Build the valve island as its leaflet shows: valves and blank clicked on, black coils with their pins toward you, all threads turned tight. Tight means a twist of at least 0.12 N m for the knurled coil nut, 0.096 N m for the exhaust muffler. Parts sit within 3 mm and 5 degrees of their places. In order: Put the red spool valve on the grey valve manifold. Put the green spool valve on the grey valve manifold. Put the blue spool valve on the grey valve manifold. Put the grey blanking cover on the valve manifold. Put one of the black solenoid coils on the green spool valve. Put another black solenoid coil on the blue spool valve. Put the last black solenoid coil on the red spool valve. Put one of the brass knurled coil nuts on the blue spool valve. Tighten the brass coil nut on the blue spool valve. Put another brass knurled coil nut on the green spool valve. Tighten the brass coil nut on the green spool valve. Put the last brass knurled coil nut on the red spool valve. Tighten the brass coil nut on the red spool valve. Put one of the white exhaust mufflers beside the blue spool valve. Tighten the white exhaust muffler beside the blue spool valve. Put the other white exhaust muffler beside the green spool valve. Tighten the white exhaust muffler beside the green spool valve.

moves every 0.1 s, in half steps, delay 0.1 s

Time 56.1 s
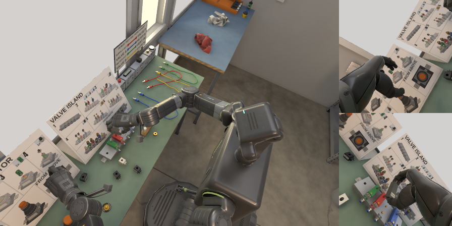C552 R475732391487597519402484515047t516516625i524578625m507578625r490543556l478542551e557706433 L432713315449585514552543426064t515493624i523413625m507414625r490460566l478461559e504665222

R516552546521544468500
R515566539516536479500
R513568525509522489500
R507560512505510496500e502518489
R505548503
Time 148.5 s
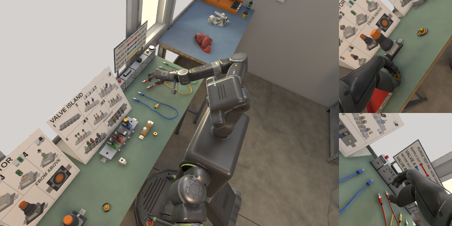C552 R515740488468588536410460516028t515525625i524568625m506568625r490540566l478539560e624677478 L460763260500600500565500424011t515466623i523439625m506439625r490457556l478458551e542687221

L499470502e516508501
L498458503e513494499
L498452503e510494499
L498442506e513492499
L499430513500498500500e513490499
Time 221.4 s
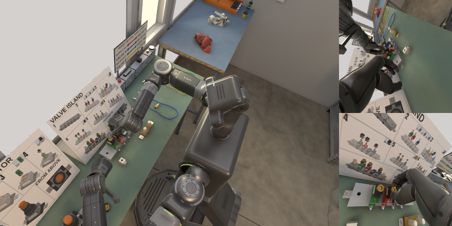C552 R472742392500600498457501590011t515534624i523560625m505559625r490543556l478542551e518679439 L462740338461590517457498410028t515475625i524431625m506431625r490460566l479461559e492675239

R500496500501616498500
R502496501501604498500e478522438
R502498501501584498500e486506452
R502496501501554498500
R502496501500524500500
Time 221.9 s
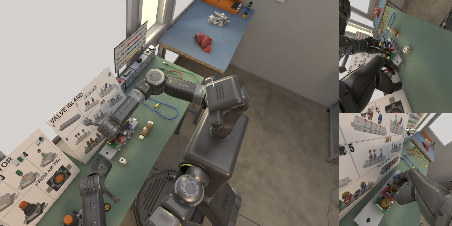C552 R471742392500600500534500594011t514534624i523560625m505559625r490543556l478542551e513680425 L461740338461591517457498410028t515475625i524431625m506431625r490460566l479461559e491675239

hold
hold
Rt503514496i499492498m500493497
Rt501504499i500498499m500498499
R503496502500502500500t500499500i500501500m500501500
Rt500499500i499502500m500501500
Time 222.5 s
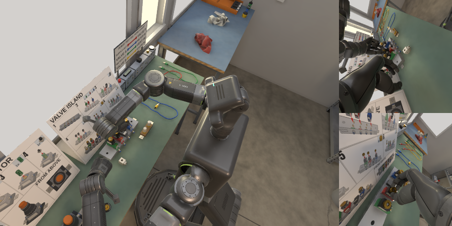C552 R471742392499600499537501593014t513532624i524562625m505561625r490543556l478542551e513680425 L461740338461591517457498410028t515475625i524431625m506431625r490460566l479461559e491675239

Rt501499500i499502500m500502500
Rt501498500i500502500m500503500
Rt501495500i500505500m500506500r500499502l500499501
Rt501495500i500506500m501505500r500498503
Ri500503500r500497505l501498505
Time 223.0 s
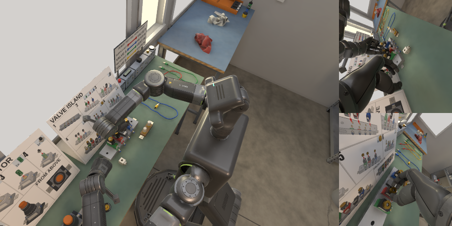C552 R471742392500600500537501593024t514528624i523567625m505566625r490542558l478541552e513680425 L461740338461591517457498410028t515475625i524431625m506431625r490460566l479461559e491676239

Rr500499506l501499504
R503498499500496500500r500500504
R503496499500484500500r500501503l500500502e501486503
R502496501500464500500r500500502
R502496501500434500500r500500502l500500502e509492530
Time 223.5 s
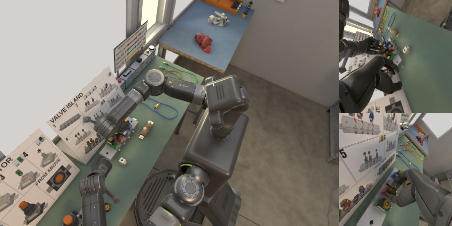C552 R471742392500600500527501596026t514526624i523567625m506567625r490541564l478539557e513678426 L461740338461591517457498410028t515475625i524431625m506431625r490460566l479461559e491675239

R501498498500410500500
R501496498499398502500r500500501l500500502e518466550
R503496499500396500500r500499501
R504498500500394500500l501500501
R504500500500396500500
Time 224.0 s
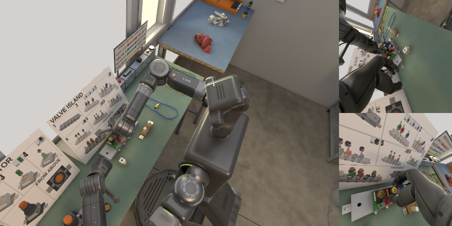C552 R471742392500600500445501583026t514526624i523567625m506567625r490540566l478539559e519672439 L462740338461591517457498410028t515475625i524431625m506431625r490460566l479461559e491675239

R504496500500394500500
R504498500498394499500
R504496500497396501500e555484574
R503498502497400501500
R503500502499414502500
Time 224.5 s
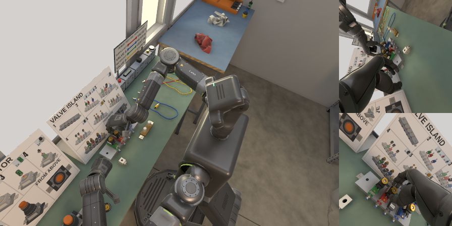C552 R472742391501600500400501508026t514526624i523567625m506567625r490540566l479540559e531668457 L462740338461591517457498410028t515475625i524431625m506431625r490460566l479461559e492676238

R502500501499436502500e529488528
R501500503499466502500
hold
hold
R502498501
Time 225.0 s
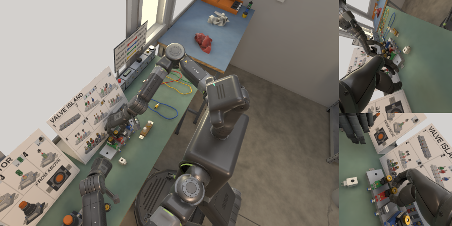C552 R472742392500600500402500478026t514526624i523567625m506567625r490540566l479540559e535666461 L462740338461591517457498410028t515475625i524431625m506431625r490460566l479461559e492675238

R502498501498500499500t501501500m500499500
Rt501506500i500495500m500495500
R503498502t500510500i500490500
Rt500505500m500495500
R504498500500502500500t500504500i500495500m501500500
R504498500500508500500t501508498i500498499m500494498
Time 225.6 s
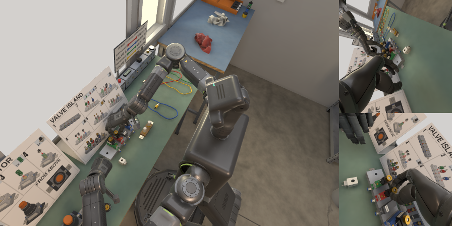C552 R472742392501600500402501478015t515532625i524560626m506564626r490540566l479540559e535666461 L462740338461591517457498410028t515475625i524431625m506431625r490460566l479461559e492675239

R504498500500516500500t503523491i498491496m500487494r500500497l500500498
R502498501500532500500t504533484i497485493m499481491
R502498501500552500500t503526489i498488496m499484493r500500497l501500497
R501498503502574501500t501524490i498489496m499483493r500500497e463512462
R501498503502590501500m499482492l501501498
